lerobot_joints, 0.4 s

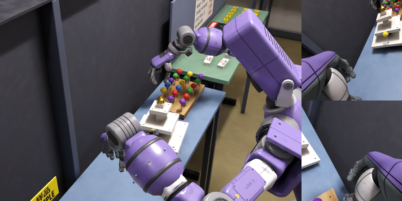R joints 123 53 -73 88 88 -69 1, 621 -220 149, -1 0 -100, 83 55 0, 28, tips 15 25 124, 24 69 125, 6 69 125, -10 40 66. L joints 142 81 -83 98 109 -79 -20, 489 360 216, 0 0 -100, -77 64 0, 42, tips 15 -18 124, 24 -75 126, 6 -75 126, -10 -41 66. Torso joints 300. Camera 50 1063 980, 36 -75 -55, -90 -44 2
{"right_j1.pos": 122.5, "right_j2.pos": 52.7, "right_j3.pos": -72.7, "right_j4.pos": 87.5, "right_j5.pos": 88.0, "right_j6.pos": -68.9, "right_j7.pos": 0.9, "right_grip.pos": 29, "right_thumb_x.pos": 15.0, "right_thumb_y.pos": 25.3, "right_thumb_z.pos": 124.4, "right_index_x.pos": 23.9, "right_index_y.pos": 68.5, "right_index_z.pos": 125.3, "right_middle_x.pos": 5.9, "right_middle_y.pos": 68.7, "right_middle_z.pos": 125.1, "right_ring_x.pos": -10.0, "right_ring_y.pos": 40.3, "right_ring_z.pos": 66.5, "left_j1.pos": 141.7, "left_j2.pos": 80.9, "left_j3.pos": -82.9, "left_j4.pos": 98.1, "left_j5.pos": 109.4, "left_j6.pos": -78.7, "left_j7.pos": -19.7, "left_grip.pos": 43, "left_thumb_x.pos": 14.9, "left_thumb_y.pos": -18.3, "left_thumb_z.pos": 124.4, "left_index_x.pos": 23.7, "left_index_y.pos": -75.2, "left_index_z.pos": 125.6, "left_middle_x.pos": 6.0, "left_middle_y.pos": -74.9, "left_middle_z.pos": 125.5, "left_ring_x.pos": -9.9, "left_ring_y.pos": -40.6, "left_ring_z.pos": 65.6, "t1.pos": 300.1}

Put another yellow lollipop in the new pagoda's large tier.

{"right_j1.pos": 119.7, "right_j2.pos": 56.7, "right_j3.pos": -74.2, "right_j4.pos": 86.0, "right_j5.pos": 91.0, "right_j6.pos": -65.1, "right_j7.pos": -6.7, "right_grip.pos": 29, "right_thumb_x.pos": 15.1, "right_thumb_y.pos": 25.1, "right_thumb_z.pos": 124.5, "right_index_x.pos": 23.9, "right_index_y.pos": 68.8, "right_index_z.pos": 125.4, "right_middle_x.pos": 5.9, "right_middle_y.pos": 68.1, "right_middle_z.pos": 124.6, "right_ring_x.pos": -10.3, "right_ring_y.pos": 40.3, "right_ring_z.pos": 66.4, "left_j1.pos": 141.8, "left_j2.pos": 80.9, "left_j3.pos": -82.9, "left_j4.pos": 98.1, "left_j5.pos": 109.4, "left_j6.pos": -78.7, "left_j7.pos": -19.8, "left_grip.pos": 44, "left_thumb_x.pos": 14.8, "left_thumb_y.pos": -17.9, "left_thumb_z.pos": 124.5, "left_index_x.pos": 23.8, "left_index_y.pos": -75.6, "left_index_z.pos": 125.5, "left_middle_x.pos": 5.9, "left_middle_y.pos": -74.9, "left_middle_z.pos": 125.5, "left_ring_x.pos": -9.9, "left_ring_y.pos": -41.0, "left_ring_z.pos": 65.4, "t1.pos": 300.1}
